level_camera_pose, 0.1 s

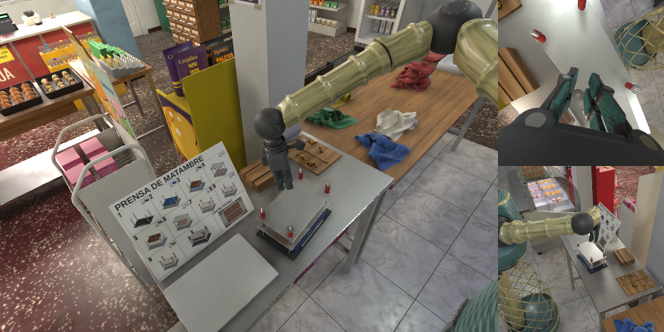R 65 649 602, 18 98 -2, -6 -1 -100, 21. Base. Camera 1722, -5 69 73, 100 8 0
R516662401518598498494499400021 B500500500

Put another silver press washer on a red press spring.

R507663391517598498493499400016
